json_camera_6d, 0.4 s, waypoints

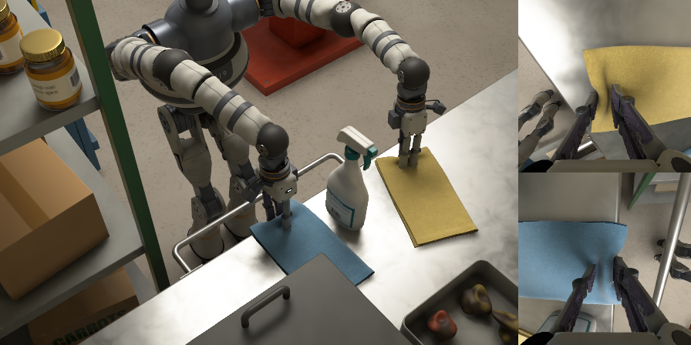R 49 103 1366, 10 72 69, -59 -52 62, 29. L 357 -38 1473, 7 78 62, 22 60 -77, 22. Camera 2027, -3 -65 -76
{"right": {"position": [0.049, 0.103, 1.366], "rotation": [-0.802, 0.470, -0.369, -0.589, -0.515, 0.623], "gripper": 0.029}, "left": {"position": [0.357, -0.038, 1.473], "rotation": [0.973, -0.192, 0.125, 0.217, 0.596, -0.773], "gripper": 0.022}}

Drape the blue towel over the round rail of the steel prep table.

{"right": {"position": [0.057, 0.112, 1.361], "rotation": [-0.803, 0.468, -0.369, -0.584, -0.489, 0.648], "gripper": 0.018}, "left": {"position": [0.359, -0.034, 1.475], "rotation": [0.973, -0.192, 0.126, 0.217, 0.592, -0.776], "gripper": 0.012}}
